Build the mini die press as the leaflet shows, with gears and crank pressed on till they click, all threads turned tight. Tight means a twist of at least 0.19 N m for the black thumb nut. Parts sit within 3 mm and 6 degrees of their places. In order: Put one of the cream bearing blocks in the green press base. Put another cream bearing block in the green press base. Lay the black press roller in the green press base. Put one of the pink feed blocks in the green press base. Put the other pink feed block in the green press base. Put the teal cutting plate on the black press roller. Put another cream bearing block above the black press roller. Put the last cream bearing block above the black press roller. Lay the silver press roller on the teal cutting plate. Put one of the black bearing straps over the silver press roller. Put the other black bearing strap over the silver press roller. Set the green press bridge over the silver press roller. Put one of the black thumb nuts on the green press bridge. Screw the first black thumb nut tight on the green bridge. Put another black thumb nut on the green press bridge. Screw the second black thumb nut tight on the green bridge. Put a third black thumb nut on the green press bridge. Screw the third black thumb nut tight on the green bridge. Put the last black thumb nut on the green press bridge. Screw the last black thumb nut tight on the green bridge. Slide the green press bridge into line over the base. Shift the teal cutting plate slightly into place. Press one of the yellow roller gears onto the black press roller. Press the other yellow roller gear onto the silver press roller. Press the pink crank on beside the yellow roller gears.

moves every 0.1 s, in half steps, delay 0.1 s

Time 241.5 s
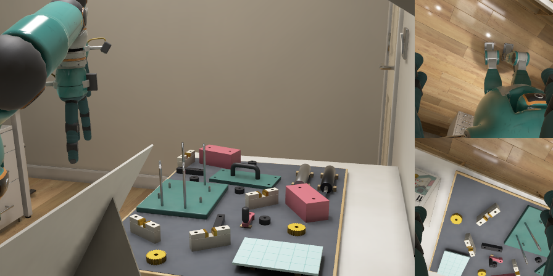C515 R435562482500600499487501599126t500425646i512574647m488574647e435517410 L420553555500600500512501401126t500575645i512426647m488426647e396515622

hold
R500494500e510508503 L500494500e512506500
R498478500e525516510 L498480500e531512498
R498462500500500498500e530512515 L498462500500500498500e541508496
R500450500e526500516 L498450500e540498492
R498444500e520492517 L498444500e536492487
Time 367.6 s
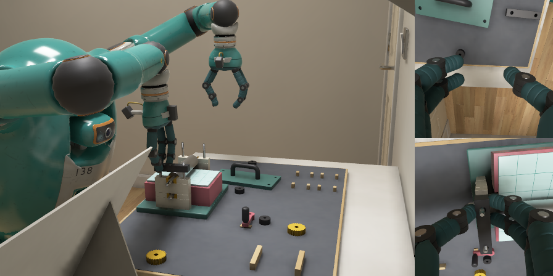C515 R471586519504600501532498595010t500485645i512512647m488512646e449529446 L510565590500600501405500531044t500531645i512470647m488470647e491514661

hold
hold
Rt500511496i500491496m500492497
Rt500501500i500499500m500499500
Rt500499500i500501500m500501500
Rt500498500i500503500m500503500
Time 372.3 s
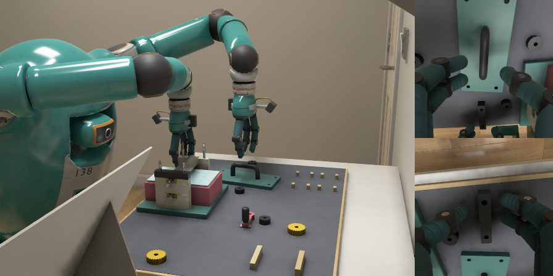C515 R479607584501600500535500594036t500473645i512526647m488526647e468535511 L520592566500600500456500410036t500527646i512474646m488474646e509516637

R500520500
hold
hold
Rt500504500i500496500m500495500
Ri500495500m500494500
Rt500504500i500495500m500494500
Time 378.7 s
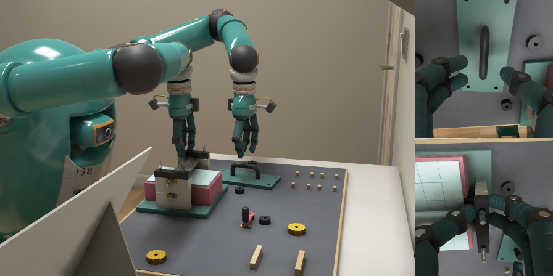C515 R482588555503600502527497596010t500484645i512512646m488511647e466526480 L520592566500600501456500410036t500527646i512474646m488474646e509516637

Rt500510496i500493497m500490496
Rt500501500i500499500m500499500
Rt500499500i500501500m500501500
Rt500498500i500503500m500503500
Rt500497500i500504500m500504500
Rt500494500i500507500m500509500
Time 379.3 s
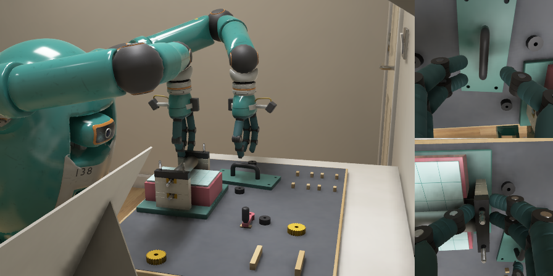C515 R482588555503600502527497596015t500481645i512514647m488514647e466526480 L520592566500600501456500410036t500527646i512474646m488474646e509516637

Rt500495500m500507500
Rt500499500
hold
hold
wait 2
R500476500 L499500498500498500500
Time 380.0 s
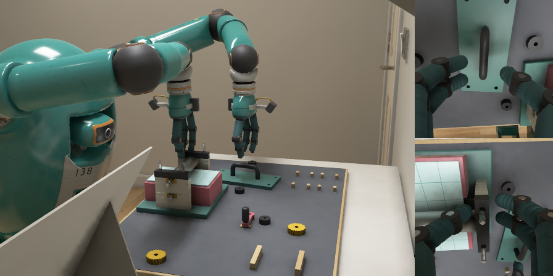C515 R482588555503600502527497596025t500478645i512521647m488521647e466526480 L520592566500600501456500410036t500527646i512474646m488474646e509516637

R500448500e493466499 L497500497
R500424500e489452501 L497500497
R501414497e488450503
R511416486
R526432470498498501500t500496500i500504500m500504500
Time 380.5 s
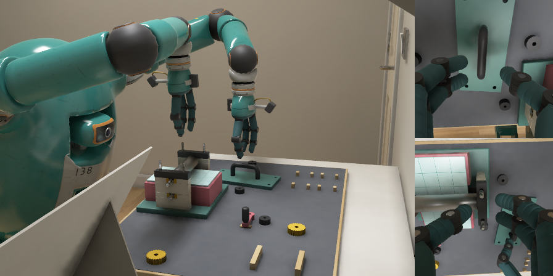C515 R483569553503600503527497596025t500478645i512521647m488521647e463516480 L520592565500600501457500410036t500527646i512474646m488474646e510516637

R545474449498496501500t500495500i500505500m500505500
R555522433499496503500i500505500
R561546423499496503500
R561548423498496501500
R560548424498496501500e490528459
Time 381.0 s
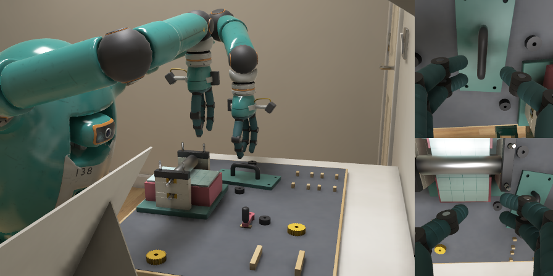C515 R495571538502600502524498597035t500473646i512526647m488526647e462519472 L520592565500600501457500410036t500527646i512474646m488474646e510516637

R560548424500496500500
R560546426499496498500
R560548426498496501500
R561548423498496501500
R558548425498496501500
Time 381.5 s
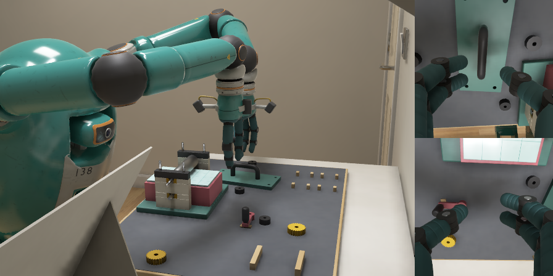C515 R513585516500600501520499598036t500473645i512526647m488526647e460530463 L520592565500600501457500410036t500527646i512474646m488474646e510516637

R558544429497496499500
R554540435497496499500
R541532450e504514505
R528524465499498498500e501504502
R514512483e500504500
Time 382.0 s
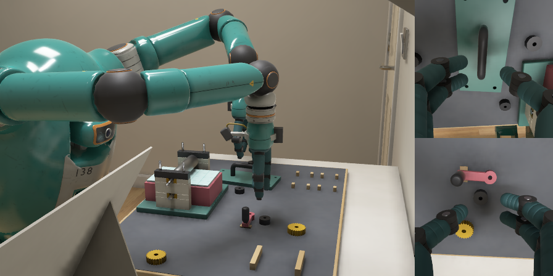C515 R525595501500600500517500599036t500473645i512526647m488526647e461535463 L520592565500600501457500410036t500527646i512474646m488474646e510516637

R504502494
R500500500
hold
L500502500
L502516499
L503530501500502500500
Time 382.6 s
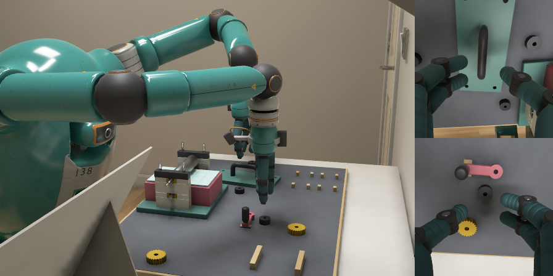C515 R526595500500600500517500599036t500473645i512526647m488526647e461536463 L520592565500600500457500410036t500527646i512474646m488474646e510517637

L503536501
L503534501
L500528500
L500524500
L500514500
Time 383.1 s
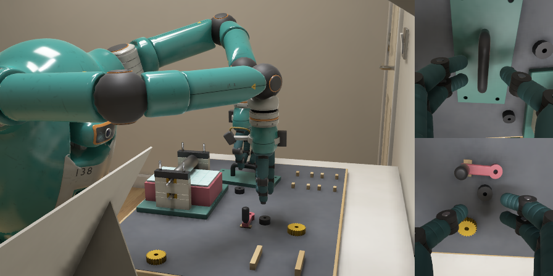C515 R526595500500600500517500599036t500473645i512526647m488526647e461536463 L520601565500600500456500410036t500527646i512474646m488474646e511520636

hold
hold
Lt500496500i500504500m500504500
Lt500495500
Lt500495500i500504500m500504500
Lt500495500i500504500m500504500
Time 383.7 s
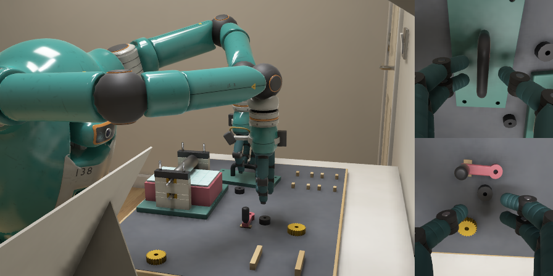C515 R526595500500600500517500599036t500473645i512526647m488526647e461536463 L520602565500600500456500410030t500524646i512477646m488477646e511520636

Lt500495500i500504500m500504500
Lt500495500i500504500m500504500
Lt500495500i500504500m500504500
Lt500495500i500504500m500504500
Lt500495500i500504500m500504500
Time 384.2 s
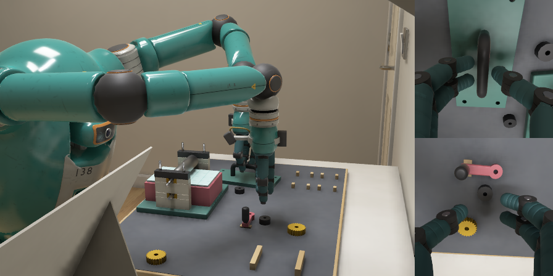C515 R526595500500600500517500599036t500473645i512526647m488526647e461536463 L520602565500600500456500410016t500516645i512483646m488483646e511520636

Lt500495500i500504500m500504500
Lt500497500i500504500m500504500
Lt500494497i500504498m500504498
Lt500481490i500514494m500514494
Lt500470480i500523488m500523488
Lt500467478i500526487m500526487
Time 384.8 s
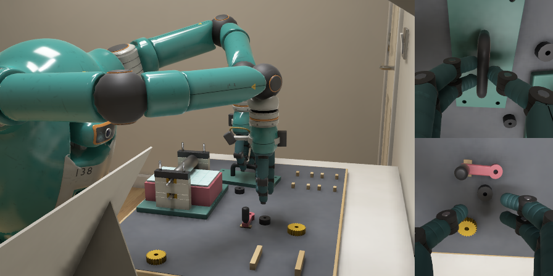C515 R526595500500600500517500599036t500473645i512526647m488526647e461536463 L520602565500600500456500410007t500510644i512487646m488487646e511520636

Li500526487m500526487
Lt500469480
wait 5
L500496500
hold
hold
hold
L500472500
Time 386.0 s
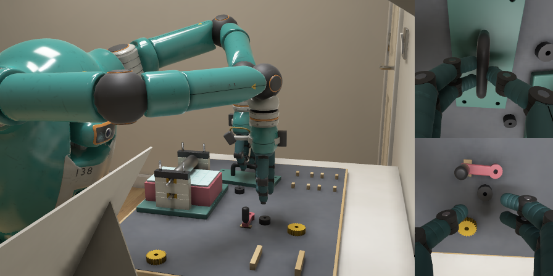C515 R526595500500600500517500599036t500473645i512526647m488526647e461536463 L520602565500600500456500410006t500510644i512487646m488487646e511520636

L499444498
L499416498e485466507
L498396501e481460511
L498386501e481462511
L497390499500502500500e485468505
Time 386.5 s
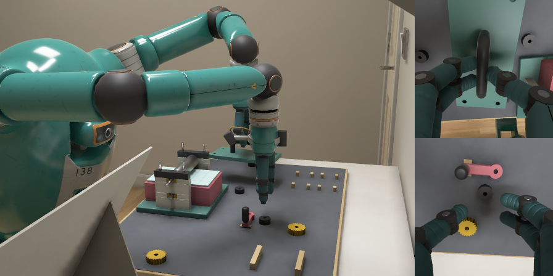C515 R526595500500600500517500599036t500473645i512526647m488526647e461536463 L520583566500600500456500410006t500510644i512487646m488487646e508514638

L492402493500510500500e489470496
L486418484500520500500e494474487
L477446475500528500500e502482479
L473472471501534502500e506488475
L471490470501538502500e507488472
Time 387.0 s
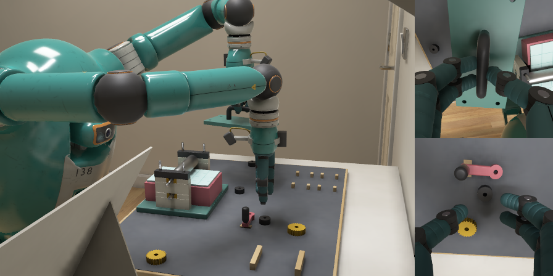C515 R526595500500600500517500599036t500473645i512526647m488526647e461536463 L516562561500600500439500421006t500510644i512487646m488487646e507507635

L471498470500538500500
L471502470500538500500
L472504469500538500500
L473504471500538500500
L471504471500538500500
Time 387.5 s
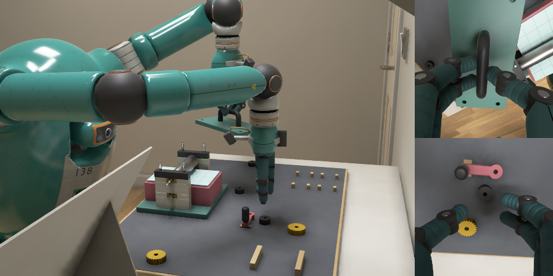C515 R526596500500600500517500599036t500473645i512526647m488526647e461536463 L508563553500600501415500447006t500510644i512487646m488487646e509506627

L471504470500536500500
L471504470498536501500
L471504470498538501500
L471504471500538500500e505494467
L473502471500538500500
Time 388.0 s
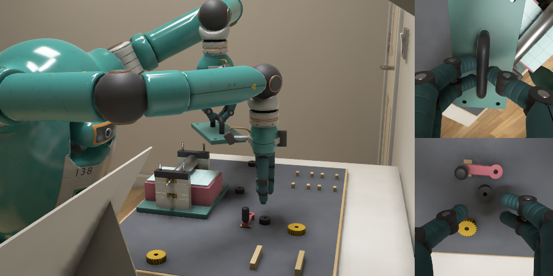C515 R526596500500600500517500599036t500473645i512526647m488526647e461536463 L500565545500600500402500480006t500510644i512487646m488487646e511506619

L472502469500538500500
L471504470500536500500
L471504471500536500500
L471502471500538500500
L473502471500536500500
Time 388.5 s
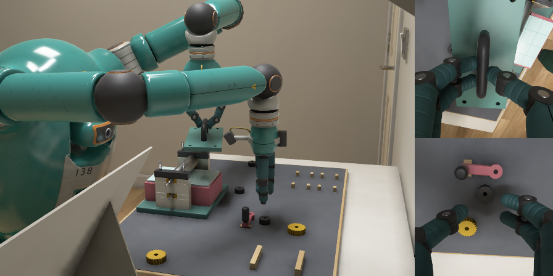C515 R526595500500600500517500599036t500473645i512526647m488526647e461536463 L493566537500600500401500515006t500510644i512487646m488487646e513506609

L477502475500530500500e502500471
L483502482500522500500e499496478
R500500500 L491498491500512500500
L497498497
hold
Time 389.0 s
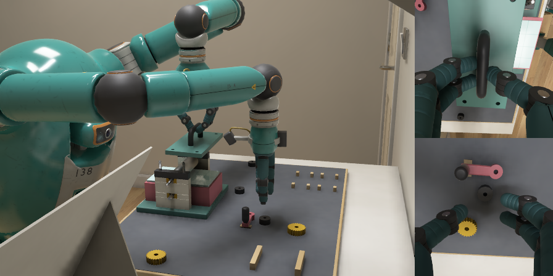C515 R526595500500600500517500599036t500473645i512526647m488526647e461536463 L489567533500600501405500532006t500510644i512487646m488487646e513506603

hold
hold
hold
hold
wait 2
L484502508499500498500t500470481i500526486m500527486
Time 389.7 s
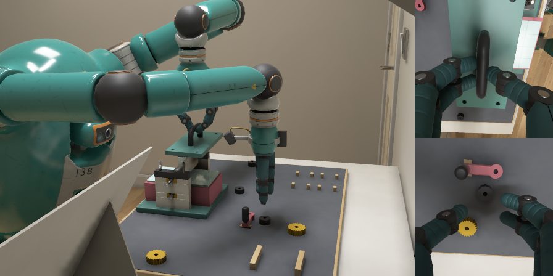C515 R526595500500600500517500599036t500473645i512526647m488526647e461536463 L489567533500600501405500531006t500510644i512487646m488487646e513506603

L466506513497500497500
L460508514497500497500
L466510511
L480512505
L494514501500500500500
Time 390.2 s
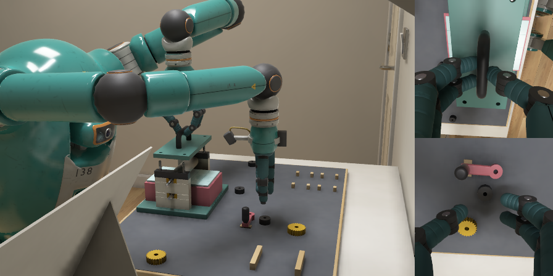C515 R526595500500600500517500599036t500473645i512526647m488526647e461536463 L481570536502600499405502531006t500510644i512487646m488487646e513506604

L500514500
L500512500
L498506501
hold
L500498500
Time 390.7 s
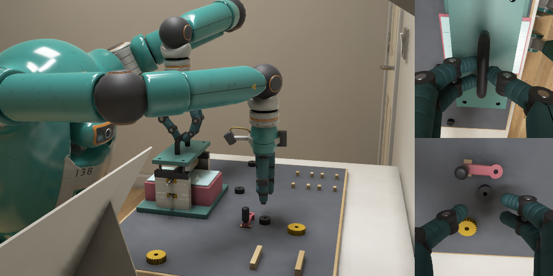C515 R526595500500600500517500599036t500473645i512526647m488526647e461536463 L481573536502600499405502531006t500510644i512487646m488487646e514507603

hold
L500500500
L500508500
L500516500e501502497
L500518500e501502497
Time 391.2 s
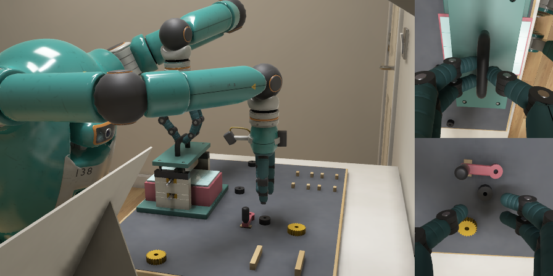C515 R526595500500600500517500599036t500473645i512526647m488526647e461536463 L481575536502600499405502531006t500510644i512487646m488487646e514508603

L500514500
L500508500
hold
L500500500
hold
L500502500t500477487i500520490m500521490
Lt500492496i500507497m500507497
Lt500501500i500499500m500499500
Lt500502500i500498500m500498500
Lt500503500i500497500m500497500
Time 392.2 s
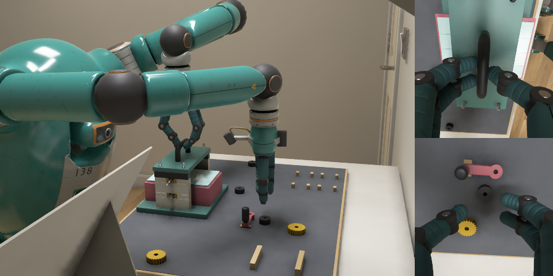C515 R526595500500600500517500599036t500473645i512526647m488526647e461536463 L481577536502600499405502531010t500512645i512485646m488485646e514509602

Lt500503500i500496500m500496500
Lt500510500i500492500m500492500
Li500494501m500494501
Lt500507501
hold
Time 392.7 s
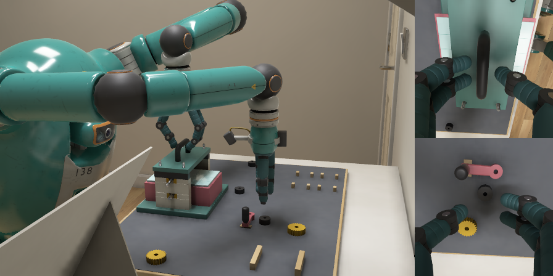C515 R526595500500600500517500599036t500473645i512526647m488526647e461536463 L481578536502600499405502531028t500523645i512478646m488478647e514509602

hold
hold
L500474500
L500448500
L500424500
L503416501500496500500e479458512
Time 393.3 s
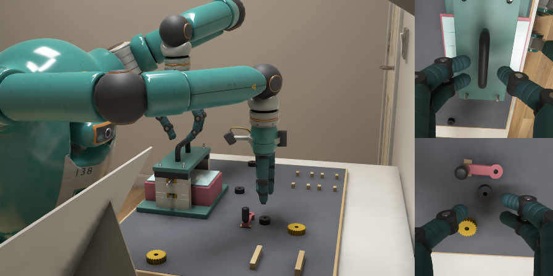C515 R526595500500600500517500599036t500473645i512526647m488526647e461536463 L481570536502600499405502531029t500524646i512477647m488477647e513507603

L511434504500482500500e483466516
L520464506500470500500
L525492506500464500500
L525506506500464500500t500503500i500497500m500497500
L525512506500464500500
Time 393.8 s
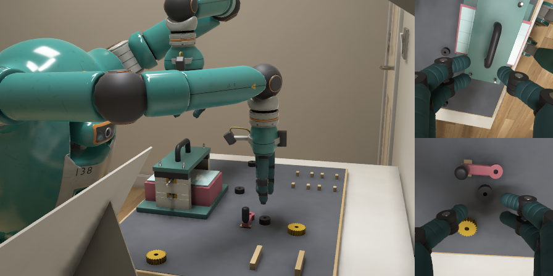C515 R526596500500600500517500599036t500473645i512526647m488526647e461536463 L486559537502600499400502509030t500524646i512477647m488477647e510500607

L525516506500464500500m500497500
L525518506498462501500
L525518506499462503500e500502513
L525518506501464502500
L525518506500464500500
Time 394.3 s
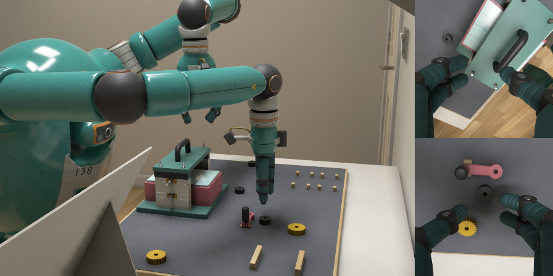C515 R526595500500600500517500599036t500473645i512526647m488526647e461536463 L493564539501600500404501472035t500527646i512474647m488474647e511502611

L525520506500464500500
L526518508500464500500
L524518509500464500500
L523518507500464500500
L525518506500462500500
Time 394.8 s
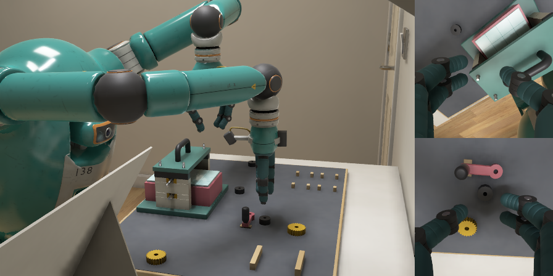C515 R526595500500600500517500599036t500473645i512526647m488526647e461536463 L499569541501600500419501442035t500527646i512474647m488474647e512504614

L525518506500462500500e500502509
L525518506500464500500e498498510
L525518506500464500500
L525518506500464500500
L525518506500464500500
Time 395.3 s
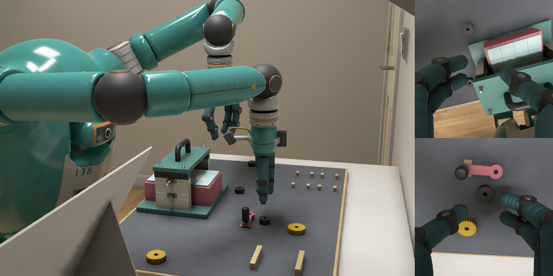C515 R526595500500600500517500599036t500473645i512526647m488526647e461536463 L506574542500600501444501417035t500527646i512474647m488474647e512505616

L525520506498464501500
L523524507498464501500
L525530506500464500500
L525540506500464500500
L518560505500472500500
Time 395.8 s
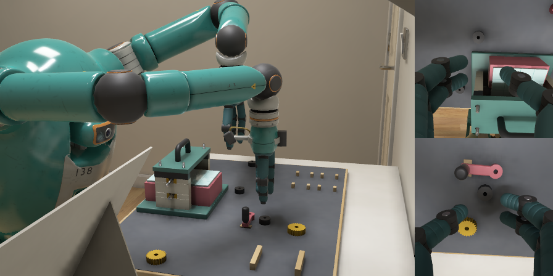C515 R526595500500600500517500599036t500473645i512526647m488526647e461536463 L512581544500600500474500403035t500527646i512474647m488474647e513509617

L511574504499484498500e510522493
L504566500500494500500
L502546499500498500500
L500526500
hold
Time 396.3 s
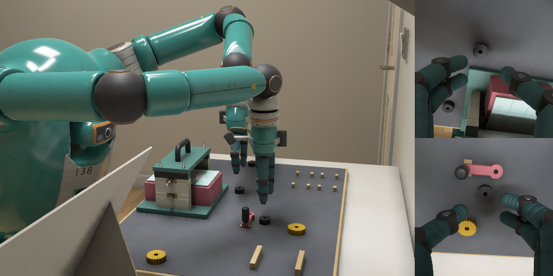C515 R526596500500600500517500599036t500473645i512526647m488526647e461536463 L514596544500600500482500402035t500527646i512474647m488474647e516514615

hold
hold
R500522500501498502500
R503544501
R503552501
R500546500
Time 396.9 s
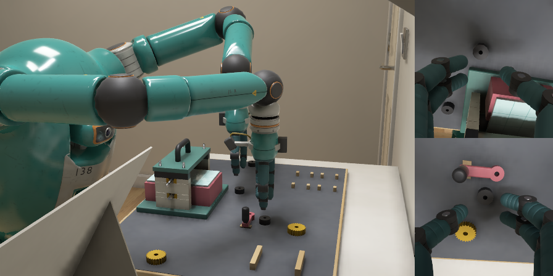C515 R526601500499600501516500599036t500473645i512526647m488526647e461540463 L514596544500600500482500402035t500527646i512474647m488474647e516514615

R500542500
R500534500
R500518500
R500506500
hold
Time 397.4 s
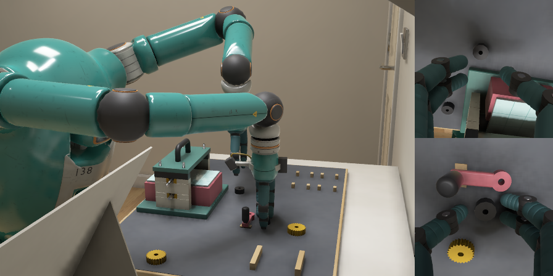C515 R526610500500600501516499599036t500473645i512526647m488526647e461544464 L514596544500600500482500402035t500527646i512474647m488474647e516514615

Rt500504500i500495500m500495500
Rt500505500m500494500
Rt500505500i500495500
Rt500505500i500495500m500493499
Rt500505500i500495500m500493499
Rt500505500i500495500m500494500
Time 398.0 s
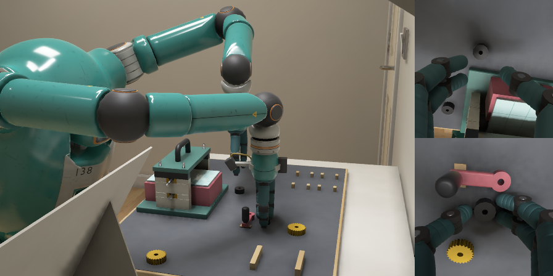C515 R526610500500600501516499599023t500480645i512520647m488519647e461544464 L514596544500600500482500402035t500527646i512474647m488474647e516514615

Rt500505500i500494500m500495500
Rt500501500i500494500m500500499
Rt500502499i500499499m500498499
Rt500510496i500495497m500493497
Rt500517493i500490495m500488496
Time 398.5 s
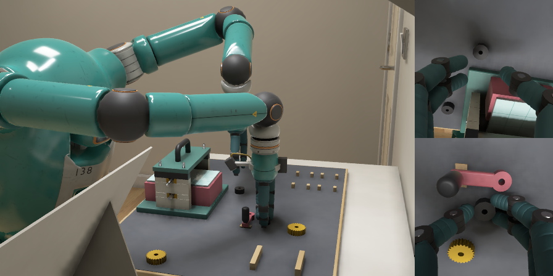C515 R526610500500600500516500599018t500481646i512516647m488516647e461544464 L514596544500600500482500402035t500527646i512474647m488474647e516514615

Rt500515494i500490496
Rm500488496
Ri500490497
hold
Rt500514494i500490496
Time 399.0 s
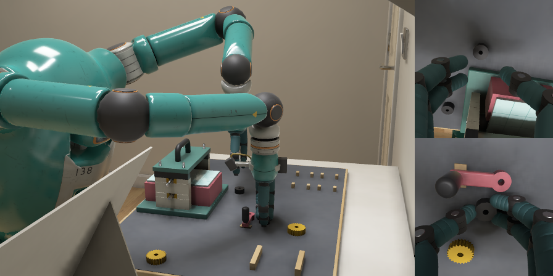C515 R526610500500600501516499599014t500484645i512515646m488515646e461544464 L514596544500600500482500402035t500527646i512474647m488474647e516514615

Ri500489496m500487495
R500496500t500515494
R500474500
R500446500t500516493m500486495
R495426503500494500500i500488496e497454495
R487420506498484501500i500488495
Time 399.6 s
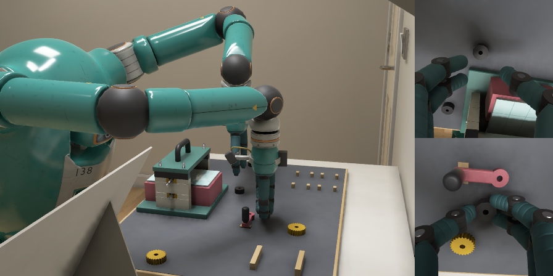C515 R526604500500600501516499599014t500484645i512514646m488515646e461541463 L514596544500600500482500402035t500527646i512474647m488474647e516514615

R479436507500474500500t500517493
R472456511501466502500m500485494
R467472511501462502500i500487495
R467474515500462500500t500518492
R466476513501462502500
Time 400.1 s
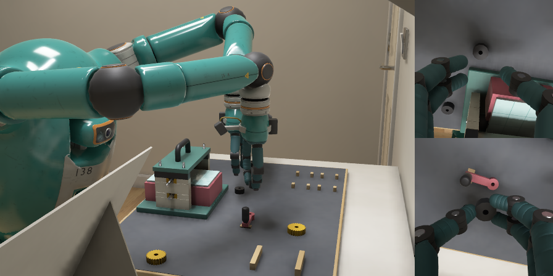C515 R519589503499600500488500599014t500484645i512514646m488515646e459532459 L514596544500600500482500402035t500527646i512474647m488474647e516514615

R468476512501462502500
R468478512501462502500
R468476512501462502500e490484489
R468476512503462501500e490482489
R468476512502462499500
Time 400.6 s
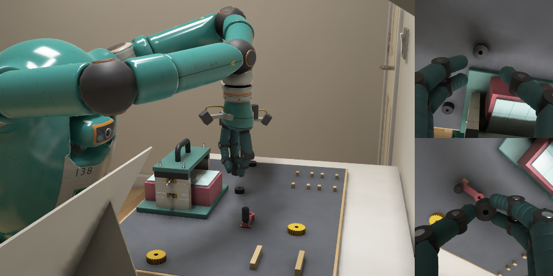C515 R510582506498600501454499589014t500484645i512514646m488515646e456529455 L514596544500600500482500402035t500527646i512474647m488474647e516514615

R467476515500462500500
R468476512501462502500
R468476512501462502500
R468476512501462502500
R466476513501462502500
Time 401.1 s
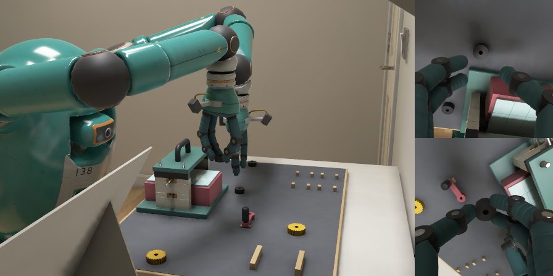C515 R503576509498600501428498569014t500484645i512514646m488515646e454527454 L514596544500600500482500402035t500527646i512474647m488474647e516514615

R468476512501462502500
R468478512500462500500
R466476513500462500500
R466476513501462502500e495484498
R468476512501462502500
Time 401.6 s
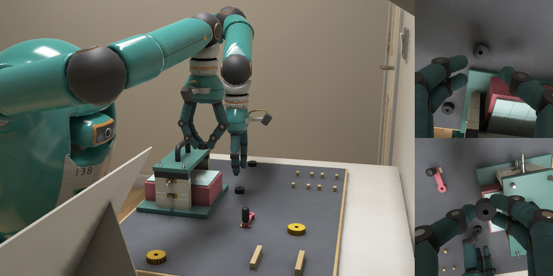C515 R493569513497600500407497536014t500484645i512514646m488515646e453523452 L514596544500600500482500402035t500527646i512474647m488474647e516514615

R468478512501462502500
R468482512501462502500 L500500500
R472504511501466502500
R476526509502472499500
R485540507500484500500
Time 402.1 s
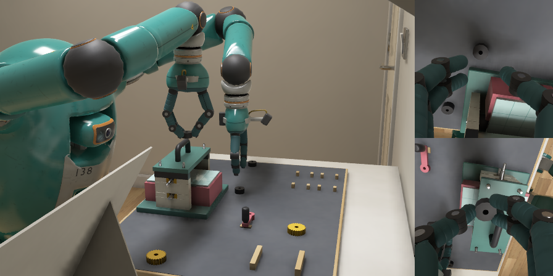C515 R485567516496600500400496503014t500484645i512514646m488515646e452524452 L514596544500600500482500402035t500527646i512474647m488474647e516514615

R496540502
R500528500501500502500
hold
hold
hold
